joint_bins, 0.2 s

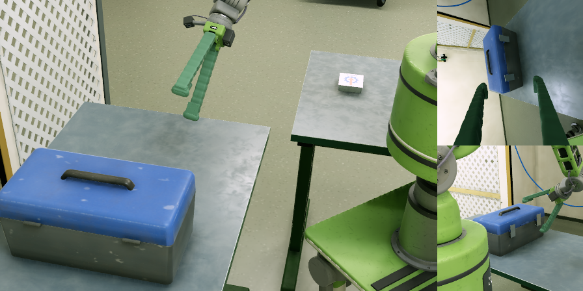R joints -38 57 92 73 56 -60, 411 584 243, -42 67 -61, 44 -44 -79, 140. Torso joints 111. Camera -762 1251 1029, 69 -45 -56, -53 -84 2

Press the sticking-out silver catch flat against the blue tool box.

done
